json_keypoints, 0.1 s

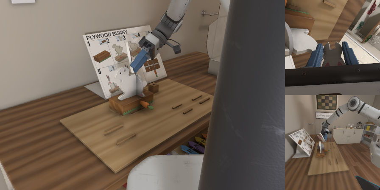R 630 199 198, -43 63 -65, -78 11 62, 41. Camera -153 210 473, 89 -4 -45, -4 -100 1
{"arm": {"points": [681.7, 124.0, 275.9, 653.8, 196.1, 179.3, 606.5, 202.6, 216.8]}}

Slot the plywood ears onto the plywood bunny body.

{"arm": {"points": [689.0, 131.0, 284.5, 657.3, 206.1, 192.9, 614.7, 204.5, 220.3]}}
